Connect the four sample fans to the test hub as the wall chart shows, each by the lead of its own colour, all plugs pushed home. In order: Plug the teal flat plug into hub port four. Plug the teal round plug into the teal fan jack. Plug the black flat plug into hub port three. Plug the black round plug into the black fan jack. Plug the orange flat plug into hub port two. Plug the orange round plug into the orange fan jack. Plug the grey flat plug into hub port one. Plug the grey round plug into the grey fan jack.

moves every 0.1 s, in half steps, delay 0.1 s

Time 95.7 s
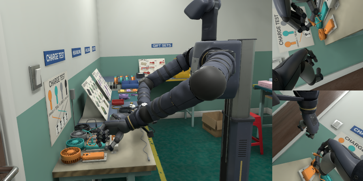C512 R467599481437570466458433439000t518537605i519555607m507545562r490543556l478542551e513561591 L463596443441553439572500431011t518472606i518435608m507456574r490460566l479461560e547527398

R453500506541482531500t502509495i502490493m500501499r500500499l500500499e472444489 L469510514498502504500
R453502506544482528500t501506497i501493495 L471510515496502503500
R453502506542484527500t501507496i502492495 L471510515496500503500
R454504507542484527500t501509495i502490494m500500501 L469510514
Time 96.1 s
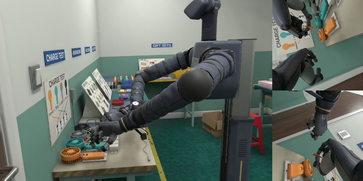C512 R456599483426563478482449416000t518536605i519555607m507546561r490543555l478542550e507549588 L456598446440551438572499430011t518472606i518435608m507456574r490460566l479461560e540529402

R454504508544484528500i502491494 L471510515498502504500
R454504507542484527500i501490493r500500501l501500501e485440468 L473508514
R454506507541486525500i500491494e490454466 L480506508e479500516
R459508507538486523500i500490493e496478476 L487504505499500502500
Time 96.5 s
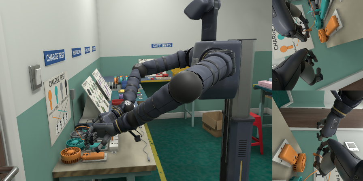C512 R447600485416553486499474403000t518536605i520555607m507546563r490543555l478542550e504540583 L451600449439550438571500430011t518472606i518435608m507456574r490460566l479461560e536531405

R471516506529490519500i501491494e501500480
R482524505519494511500t502510495i500490493e503516488 L499500502
R493522501509496504500t502507497i496494496e505526498
R497518501
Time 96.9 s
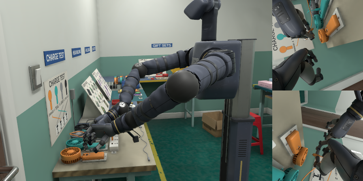C512 R440604486411545490508494401000t518536605i519554607m507546563r490543556l478542551e505541579 L450601449439549438571500430011t518472606i518435608m507456574r490460566l479461560e534531407

Ri501494496
hold
hold
hold
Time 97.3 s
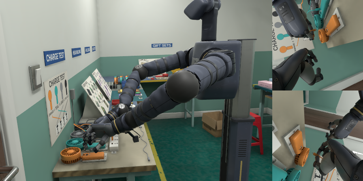C512 R440605486411545490508494401000t519536605i519555607m507546563r490543556l478542551e505542579 L450600449439549438571500430011t518472606i518435608m507456574r490460566l479461560e534531407

Rt502508496i502491496
hold
R500506500
R499516502
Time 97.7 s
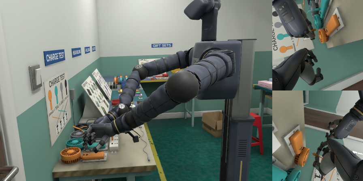C512 R440606486411545490508494401000t520536606i521555608m507546563r490543556l478542551e505543579 L450600449439549438571500430011t518472606i518435608m507456574r490460566l479461560e534531407

R497526501
R496534500
R498534499
R498530499
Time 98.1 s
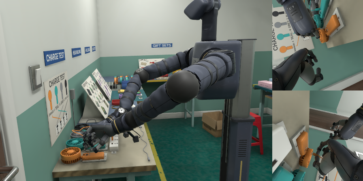C512 R439613486411545490508494401000t520536606i521555608m507546563r490543556l478542551e507550578 L450601449439549438571500430011t518472606i518435608m507456574r490460566l479461560e534531407

R500526500
R500520500e513530500
R500514500i500491494e513526502
R501510503
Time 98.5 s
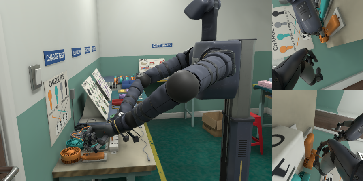C512 R439617486411545490508494401000t520536606i522555608m507546563r490543556l478542551e510556577 L450600449439549438571500430011t518472606i518435608m507456574r490460566l479461560e534531407

R501506503
R500504500t501509496i497490493
R503504499
R505504498
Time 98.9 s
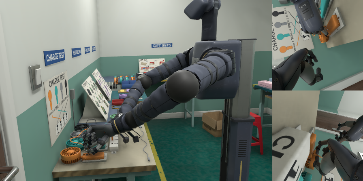C512 R439619486411545490508494401000t519536606i523553607m507546563r490543556l478542551e511557577 L450601449439549438571500430011t518472606i518435608m507456574r490460566l479461560e534531407

R508504497
R511504496t503511495i498490493
R511504496t504513493i499488492
R506504496t505515491i500487490 L501500498
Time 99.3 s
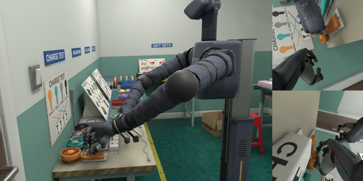C512 R441619486411545490508494400000t517536606i520554608m507546563r490543556l478542551e511557577 L450600449439549438571500430011t518472606i518435608m507456574r490460566l479461560e534531407

Rt506517489i502485489
Rt507520488
Rt506521487i504483487
hold
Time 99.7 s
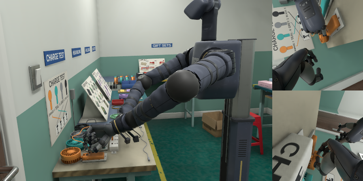C512 R441619486411545490508494400000t517536606i519554608m507546563r490543556l478542551e511557577 L450600449438549438571500430011t518472606i518435608m507456574r490460566l479461560e534531407

hold
R505504494
R504508493
R505510494e510520498
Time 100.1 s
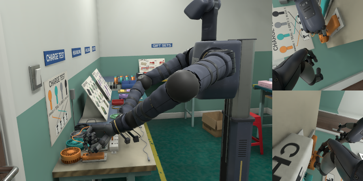C512 R441619486411545490508494400000t516536606i519554608m507546563r490543556l478542551e511558577 L450600449438549438571500430011t518472606i518435608m507456574r490460566l479461560e534531407

R506512496e512524503
R507516499
R505516498
Rt509520488
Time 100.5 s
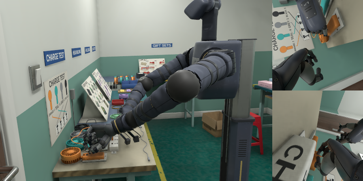C512 R441620486411545490508494401000t515537605i519554608m507546563r490543556l478542551e512560577 L450600449438549438571500430011t518472606i518435608m507456574r490460566l479461560e534531406

R504514500 L497502501
hold
hold
hold
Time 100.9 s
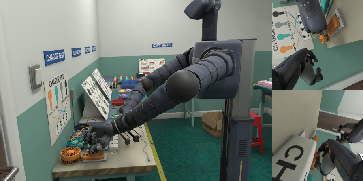C512 R441620486411545490508494401000t515537605i519554608m507546563r490543556l478542551e512560577 L450600449439549438571500430011t518472606i518435608m507456574r490460566l479461560e534531407

R504512502
R504510502
R503512504
L498500499
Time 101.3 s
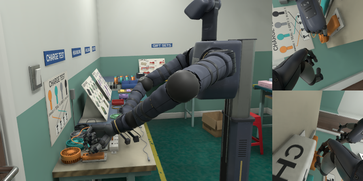C512 R441620486411545490508494401000t515537605i519554608m507546563r490543556l478542551e512560578 L450600449439549438571500430011t518472606i518435608m507456574r490460566l479461560e534531407

R504516502
hold
R504516500
Rt510520489
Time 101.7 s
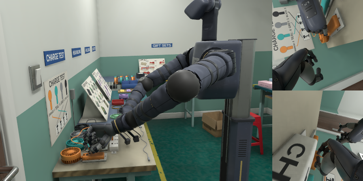C512 R441620487411545490508494401000t515537605i519554608m507546563r490543556l478542551e512561578 L450600449438549438571500430011t518472606i518435608m507456574r490460566l479461560e534531407

hold
hold
R503510499
R503504499 L499502497
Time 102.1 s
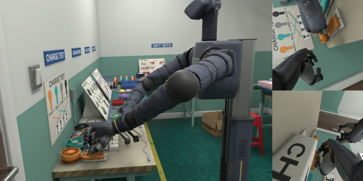C512 R441620487411545490508494401000t516537605i519554608m507546563r490543556l478542551e512561578 L450600449438549438571500430011t518472606i518435608m507456574r490460566l479461560e534531407

R501500498
R502496496
R502494496
R500494496
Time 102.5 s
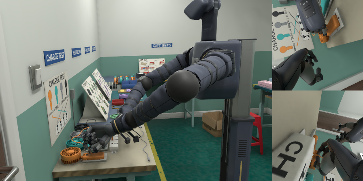C512 R441620487412546490508494401000t518536605i519554608m507546563r490543556l478542551e512559579 L450600449438549438571500430011t518472606i518435608m507456574r490460566l479461560e534531406

hold
hold
hold
hold
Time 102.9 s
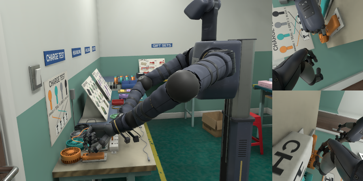C512 R441619487411545490508494401000t519536605i519554608m507546563r490543556l478542551e511559579 L450600449439549438571500430011t518472606i518435608m507456574r490460566l479461560e534531406

R502480496 L514496494501500498500
R502458496 L532490485502498496500
R504440495495506497500 L557480474504498495500
R510434498491512491500t501515492i503486490e477440511 L576474468505498494500
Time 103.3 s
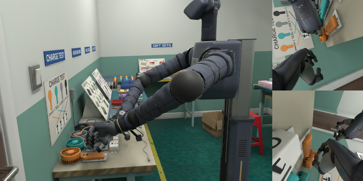C512 R441611486412546490507492401000t524538606i519554608m507546563r490543556l478542551e508553581 L457598446440551438572500430011t518472606i518435608m507456574r490460566l479461560e541529402

R521448497486520482500t498510495i502490493m500500499r499501499l500500499 L585470463508498493500
R532472493481528475500t496507497i501492495 L582472464508498493500
R537490489476532471500t496507496r500500499 L564480474
R538500490476534468500 L540488482502498496500
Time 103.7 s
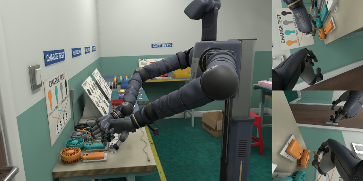C512 R448604485420560499485479403000t522537607i519554608m507546562r490544555l478542550e506547581 L474592439443557440572500431011t518472606i518435608m507456574r490460566l479461560e559526393

R537504492476536468500 L517494493
R537506492474538467500 L504498500501500498500
R538504490474538467500e510522485
R540504491474536467500
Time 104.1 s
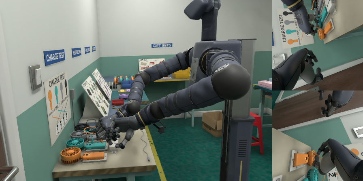C512 R457606483439579505453469417000t521537606i519554608m507546562r490543555l478542550e509553578 L476592438444558441573499431011t518472606i518435608m507456574r490460566l479461560e563526392

R540504491474536467500e519540489
R537506492474536467500e527552486 L501500498
R537504493476536468500e525544485 L500500500
R538504494476536468500e516526486
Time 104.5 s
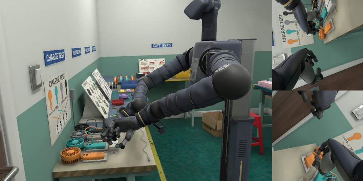C512 R466608481459591502428470438000t521537606i519554608m507546562r490543555l478542550e512560576 L476592438444558441573499431011t518472606i518435608m507456574r490460566l479461560e563526392

R539506493474536467500e513520486
R536506495474536467500e514520489
R538506496474536467500e511514492
R538508494476536468500e502502492
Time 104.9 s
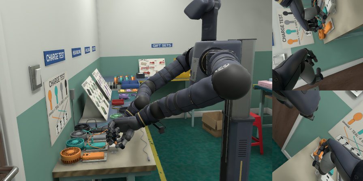C512 R476609480485598489406483470000t521537606i519554608m507546562r490543555l478542550e516566573 L476592438444558441573499431011t518472606i518435608m507456574r490460566l479461560e563525392

R534514494479532470500e505508494
R529522496481526475500e505510498
R521538499486518482500e504504502
R511550501494510490500e507510499
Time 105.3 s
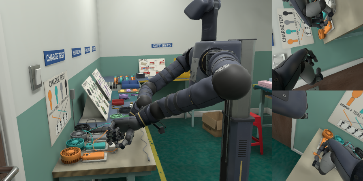C512 R483613478500597477401497489000t521537606i519554608m507546562r490543555l478542550e517567573 L476592438444558441573499431011t518472606i518435608m507456574r490460566l479461560e563526392

R504558502e515520496
R501560498
R500550500t498508496i502491494m500500501r500500501l500500501
R500536500e517522497
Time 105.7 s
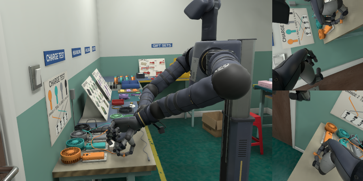C512 R484626478502597476400500492000t521537606i519554608m507546562r490543555l478542550e520571572 L476592438444558441573499431011t518472606i518435608m507456574r490460566l479461560e563525392

R500520500
R500508500t500506497i502493496
Rt500502499i500497499
R502502501t501499500i500501500
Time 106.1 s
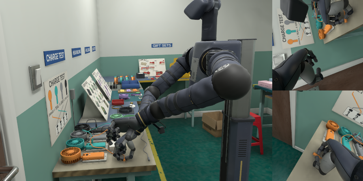C512 R483630478502597476400500492000t520536606i520554608m507546563r490543556l478542551e522574571 L476592438444558441573499431011t518472606i518435608m507456574r490460566l479461560e563526392

Rt501498500i499502500
Rt501497500i500503500
Rt500496500i499504500
Rt499495501i499507499m500499505r500500503l501498503
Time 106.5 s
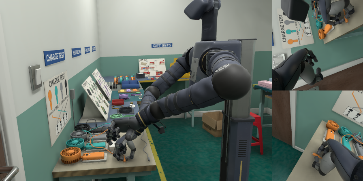C512 R484630478502597476400500492004t520533607i519558608m507546563r490543556l478542551e522574571 L476592438444558441573499431011t518472606i518435608m507456574r490460566l479461560e563526392

Rt498498500i499505499m500498507r500498506l501497505
Rt498500500m500498507r500499504l500499504
Rt498501499m499499507r500498505l501498503
Rr500499504l501499503
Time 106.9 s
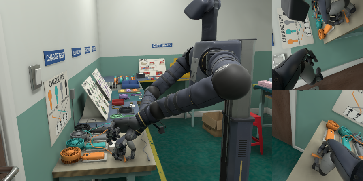C512 R484630478502597476400500492007t518531607i518563608m507543571r490542561l478540555e522574571 L476592438444558441573499431011t518472606i518435608m507456574r490460566l479461560e563526392

Rm500500502r500498503
Rm500500502r500500502
Rr500500502l500500502
hold
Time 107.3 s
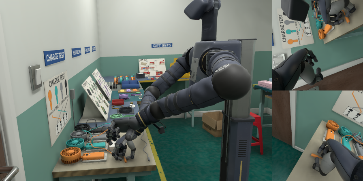C512 R484630478502597476400500492007t518531606i518563608m506543573r490540565l479539558e522574571 L476592438444558441573499431011t518472606i518435608m507456574r490460566l479461560e563526392

hold
R500498500
R500494500498500499500
R499488502
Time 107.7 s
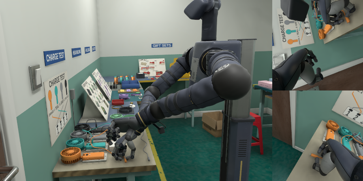C512 R484629478502597475400500492007t518531606i518563608m506543574r490541566l479539559e522574572 L476592438444558441573499431011t518472606i518435608m507456574r490460566l479461560e563526392

R500478509491500500500
R502468519483500498500
R503464530470500497500
R504462538462500497500
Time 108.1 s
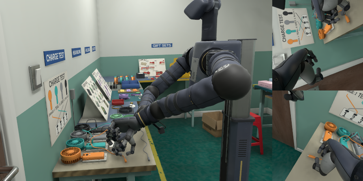C512 R484623481503593463400500492007t518531606i518563608m506543574r490541566l479539559e522575581 L476592438444558441573499431011t518472606i518435608m507456574r490460566l479461560e563526392

R503470535468500498500e510510574
R502480523479500498500
R500490509487500498500
hold
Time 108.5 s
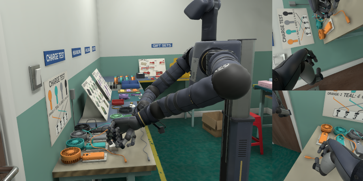C512 R484618486504585447400500492007t518531606i518563608m506543574r490541566l479539559e524577593 L476592438444558441573499431011t518472606i518435608m507456574r490460566l479461560e563526392

hold
hold
hold
hold
R502506492500498500500
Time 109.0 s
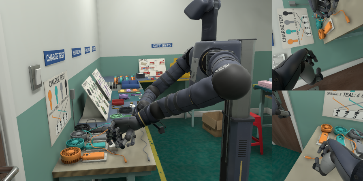C512 R484618486504584447400500492007t518531606i518563608m506543574r490541566l479539559e524577593 L476592438444558441573499431011t518472606i518435608m507456574r490460566l479461560e563526392

R502514483502494501500
R503524470502490501500
R504530460500486500500
R502534463500486500500
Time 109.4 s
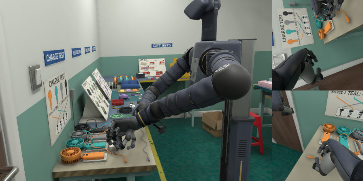C512 R485621482506585447401500488007t518531606i518563608m506543574r490541566l479539559e524577590 L476592438444558441573499431011t518472606i518435608m507456574r490460566l479461560e563526392

R502532472500490500500
R503528484500494500500e502500483
R501524494e503502490
R501516498e503504495
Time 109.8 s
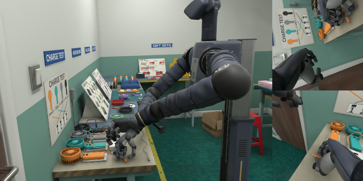C512 R486629475511585448402500480007t518531606i518563608m506543574r490541566l479539559e524578583 L476592438444558441573499431011t518472606i518435608m507456574r490460566l479461560e563525392

R502510501
R500504500
Rl500501500
hold
hold
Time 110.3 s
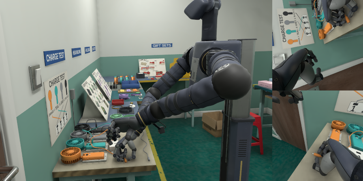C512 R486630475510585449402500480007t518531606i518563608m506543574r490541566l479539559e524578583 L476592438444558441573499431011t518472606i518435608m507456574r490460566l479461560e563526392

Rt500505500i501495500
hold
R500504500
Ri500495500
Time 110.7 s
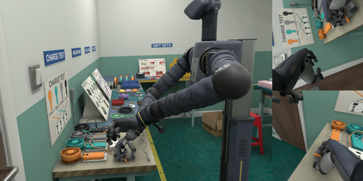C512 R486630475510585449402500480001t518535606i519559608m506543574r490541566l479539559e524578583 L476592438444558441573499431011t518472606i518435608m507456574r490460566l479461560e563526392

Ri500495500
Ri499500500
Rt500505497i501493496m500501499r500500499l500500499
Rt502514492i503486491m500500497r500500497l500500497
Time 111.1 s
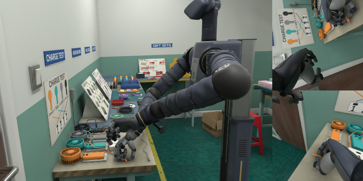C512 R486630475510585449402500480000t518536606i518557608m506543574r490541566l479539559e524578583 L476592438444558441573499431011t518472606i518435608m507456574r490460566l479461560e563526392

Rt503520487i505480486
Ri504481487m500500497r500500497
R502500501m500500497r500500497l501501498
R502492501500500500500i504481486m500500497l501501498
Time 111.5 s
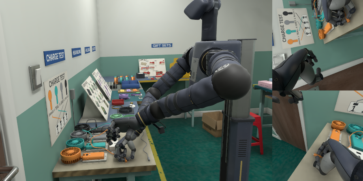C512 R485630475510585449402500480000t518537606i519555608m506543571r490541563l479539557e524578583 L476592438444558441573499431011t518472606i518435608m507456574r490460566l479461560e563526392

R499474502501498507500t502520487i504480486m500500497r500500497l501501498
R493448501503496517500t502519488i504481487m500500497r500500497l500500498
R486430502507492530500t501515491i503485490m500500497l500500498
R479426506511488541500t501510494i502489493m500500497r500501497l500500498e476470513
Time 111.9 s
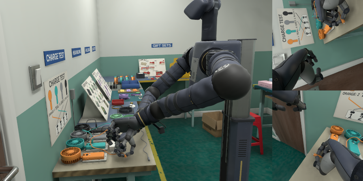C512 R484620476501587451404488476000t518537606i519555608m506543567r490540559l479540553e522576585 L476592438444558441573499431011t518472606i518435608m507456574r490460566l479461560e563526392

R474438507511486546500m500500497l500501498e476470513 L497500501
R467452508512484548500i502490494r499501498 L492502503
R465462507511484550500t501512493i502488492m500501498r499501498l500501499 L485506508499500502500e474496507
R463466508511484550500t501514492i501486491l500501499 L477508511
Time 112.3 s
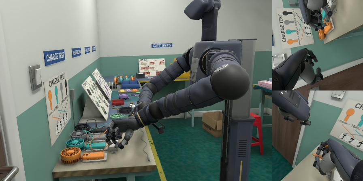C512 R476608478474587458418457463000t518537606i520555609m506544563r490542557l478541552e518570587 L475593439444558440573500431011t518472606i518435608m507456574r490460566l479461560e560525393

R463470508511484550500t502516490i502484489m500502499r500502499 L471508513496500503500
R462470510511486550500t502518489i504483488e492488512 L471510515496500503500
R462472510515486547500t502520487i504481486 L469510514
R463478508518484545500t502519488i504482487 L469510514496502503500
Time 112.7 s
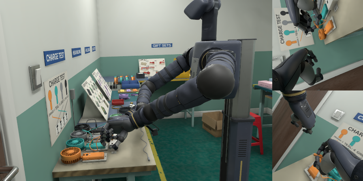C512 R466601480447576462443435449000t518537606i519555608m506545562r490543556l478542551e516567590 L468595441443555439573499431011t518472606i518435608m507456574r490460566l479461560e552526396

R465486507525482539500i504481486 L469510514
R465494507532484534500t503520486i505480485 L469510514498500504500
R463498507537484529500t502519488i504482487e470446492 L469510514498500504500
R463500507540484526500t502514491i503485490m500500499r500500499 L469510514496502503500
